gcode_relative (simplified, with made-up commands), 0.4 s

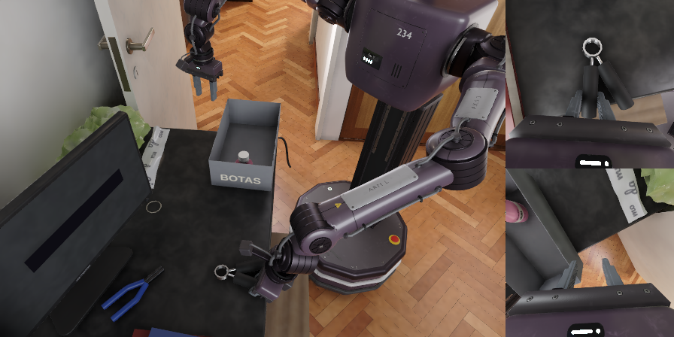R 436 -407 162, 0 0 -100, 36 -93 0, 47. L 678 140 17, 18 -34 -92, -88 -47 0, 28. Camera 927 414 813, -44 -53 -73, -77 64 1

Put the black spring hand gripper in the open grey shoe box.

T1 G91 G1 X0.1 Y0.1 Z0.0
T2 G91 G1 X-0.3 Y0.3 Z35.6 A0.0 B0.0 C0.0 S17.7
